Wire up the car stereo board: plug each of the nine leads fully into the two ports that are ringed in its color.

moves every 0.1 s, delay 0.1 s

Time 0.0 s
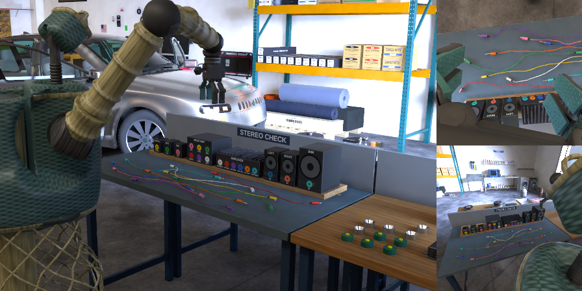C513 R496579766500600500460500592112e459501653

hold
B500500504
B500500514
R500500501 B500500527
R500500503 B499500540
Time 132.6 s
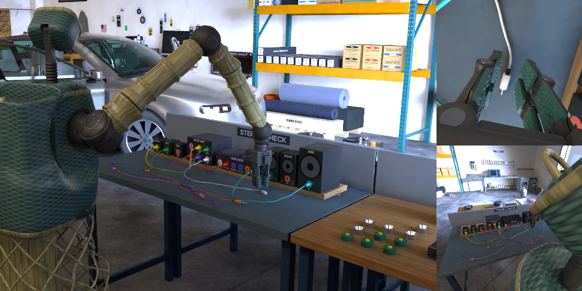C513 R550672801500600501585500552029e490520757

R501506498
R501511498500499500500
R501515498
R501513499
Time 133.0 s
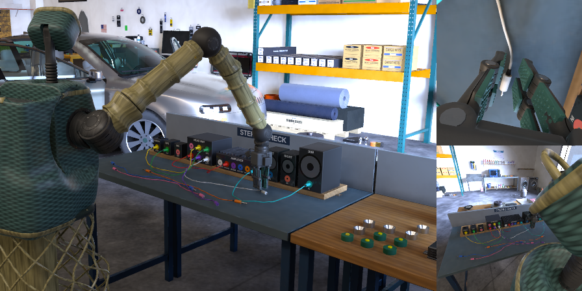C513 R550675801500600500585500553021e491522758

R500508500
R499503501
hold
hold
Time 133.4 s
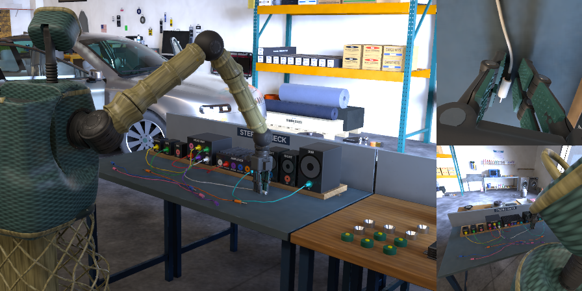C513 R550679800500600500585500553021e493525759

R499501500499499500478
hold
R499501500500500500500
hold
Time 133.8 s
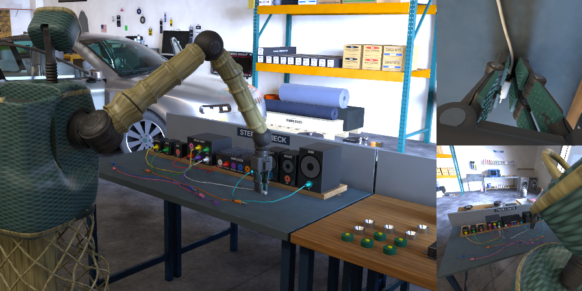C513 R550679800500600500585500553011e492525759

hold
hold
R498496500
R496490501500499500500
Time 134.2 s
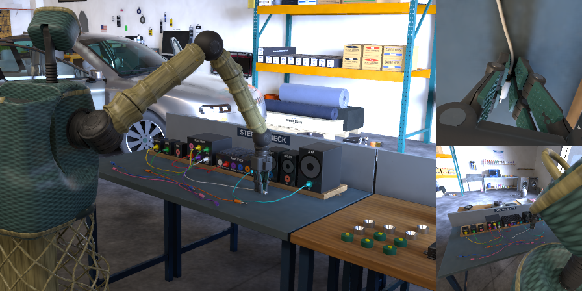C513 R550679800500600500585500553011e492525759

R494480504500493500500
R490472506500487500500e491482487
R484470509500484500500e489480486
R479473511500482500500e488481490
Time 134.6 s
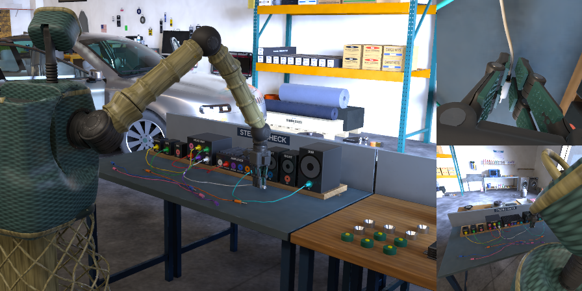C513 R548672802500600500579500562011e490519756

R476478515499482500500e487484494
R473484517499482500500e488487497
R470490518500481501500e490490501
R469493518500481501500e491492502
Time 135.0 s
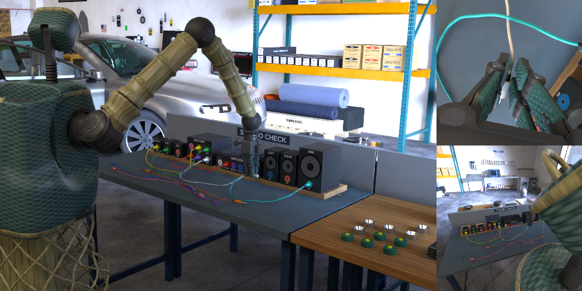C513 R538662808501600499559500581011e484512753

R468496519500482500500e492494503
R468496519500482500500e492495503
R470493520500482501500e492494503
R472491520500482501500e493495502
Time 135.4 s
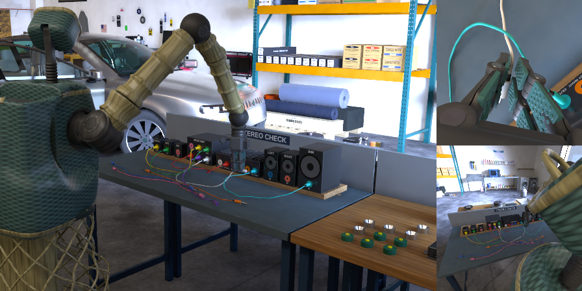C513 R524660816501600500534500594011e479509755

R477488523500482500500
R481486526500482500500
R482488530500482501500
R482493531501482501500
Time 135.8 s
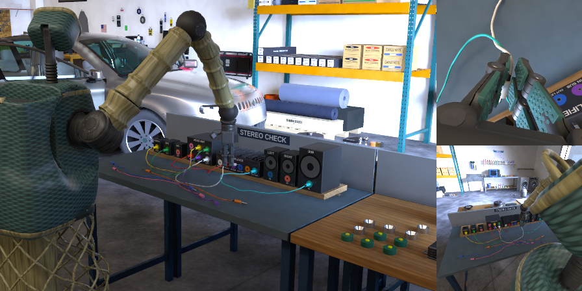C513 R514655826501600499507501600011e476507757

R482497532501482500500
R482497531500482500500e503508510
R481497532500482500500
R482498532501481501500
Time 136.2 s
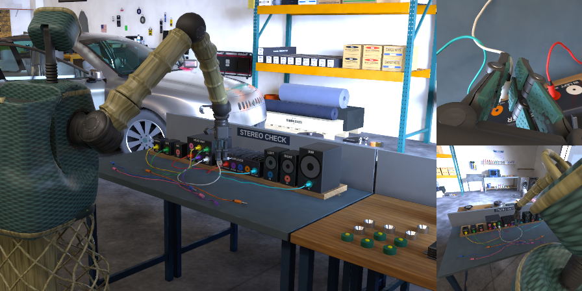C513 R506653840501600499479501598011e476509761

R482500532501481501500
R483504530500482500500
R486513526500482500500
R489523521501482500500
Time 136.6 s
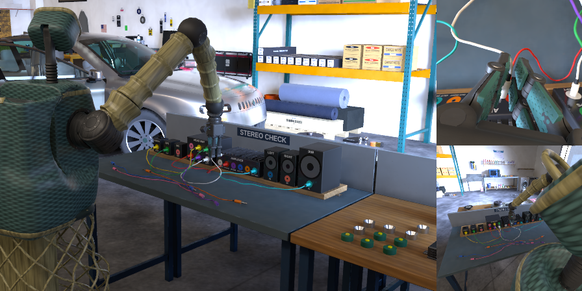C513 R498653853501600500452501588011e477514768

R494529513501483500500e514523513
R498530507501485500500e515522510
R500523503501489500500
R500513501500493500500
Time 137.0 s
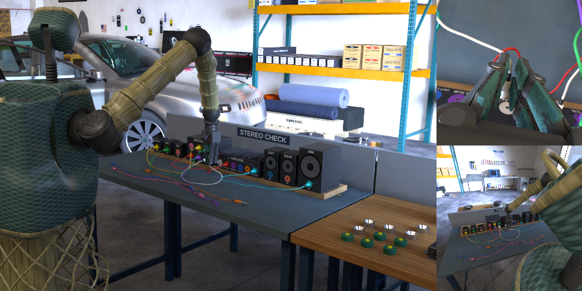C513 R495664860500600500432500573011e481523775

R499505500500496500500
hold
hold
hold
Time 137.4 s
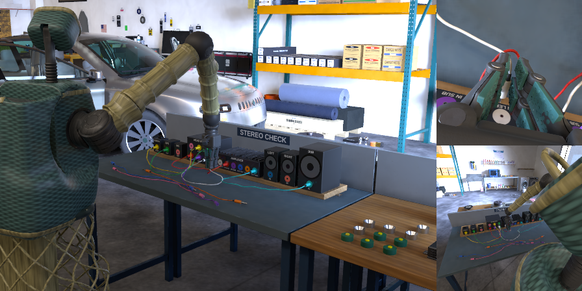C513 R495668860500600500426500568011e483526776

hold
hold
R500500500
hold
hold
R500500500
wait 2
R500499502
R500498504
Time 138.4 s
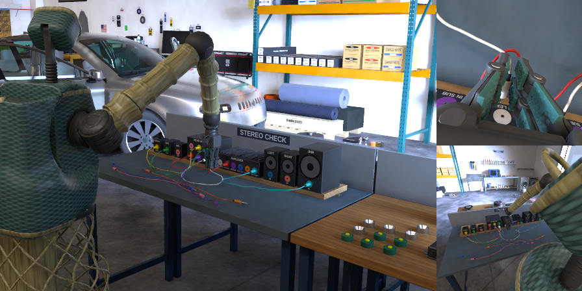C513 R495668860500600500427500568011e483526776

R500498505
R500498506
R501498506
R501498506
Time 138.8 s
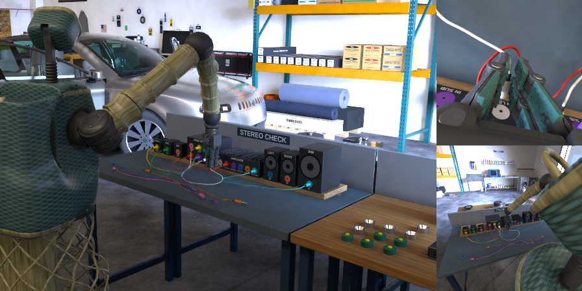C513 R496667863501600500426500568011e483526777

R500498505
R500499505
R502499504
R503500504
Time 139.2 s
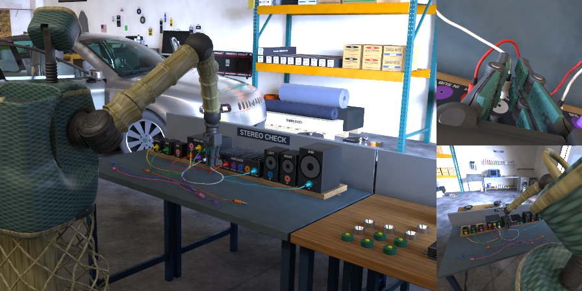C513 R496667865500600500426500568011e483527778

R503500504
R503500504
R503499504
R504500504
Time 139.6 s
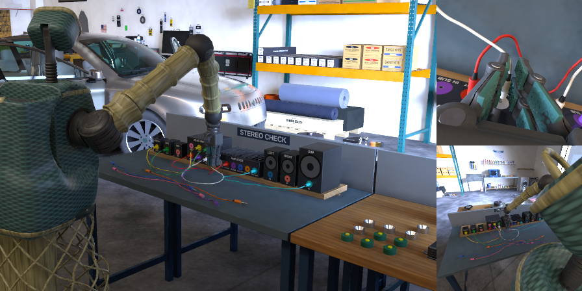C513 R498667867500600500426500568011e483528779

R504500504
R504500504
R505500504
R505500505
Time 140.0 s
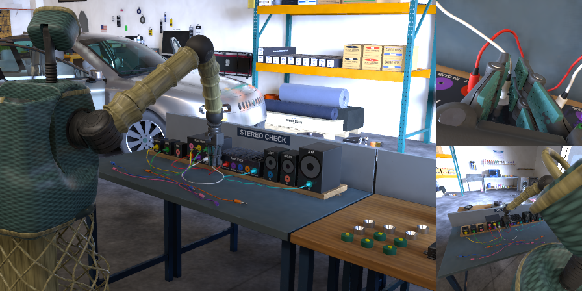C513 R499667868500600500426500568011e483529779

R506500506
R506500506
R507500507
R508500508
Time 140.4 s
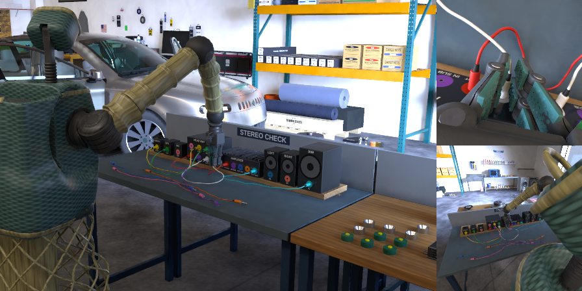C513 R499667869500600499426500568011e484531780

R510501510
R511501511
R501502502501500500500
R502501501501500499500
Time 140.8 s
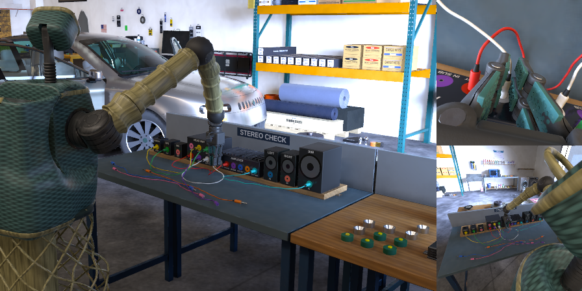C513 R499667869499600499426500568011e484532781

hold
R502501502
hold
hold
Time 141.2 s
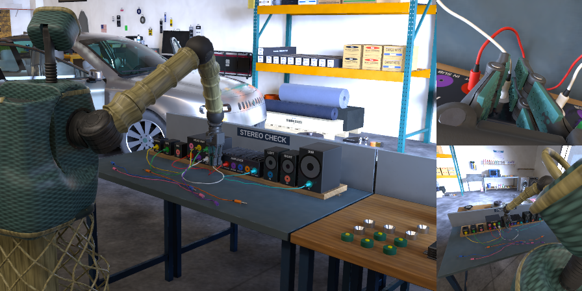C513 R499667869500600499426501568011e483530780

R500500500502500499500
R499500499
R499500498
hold
